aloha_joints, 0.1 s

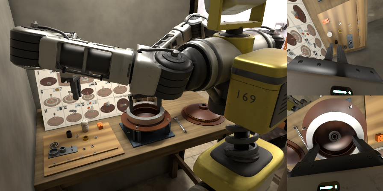R joints 100 1 -114 97 -83 65 -65, 355 53 98, 0 0 -100, 38 92 0, 107. L joints 109 52 -114 92 -78 82 -99, 479 290 195, 0 0 -100, -70 71 0, 14. Torso joints 431. Base. Camera -274 535 542, 72 -54 -42, -60 -80 -1
[1.910, 0.910, -1.984, 1.609, -1.364, 1.424, -1.721, 0.12, 1.739, 0.021, -1.995, 1.700, -1.451, 1.136, -1.132, 0.97, 0.431, 0.000, 0.000, 0.000]

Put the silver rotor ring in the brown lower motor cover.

[1.910, 0.912, -1.984, 1.611, -1.365, 1.423, -1.720, 0.12, 1.743, 0.025, -1.991, 1.704, -1.448, 1.139, -1.135, 1.00, 0.431, 0.000, 0.000, 0.000]
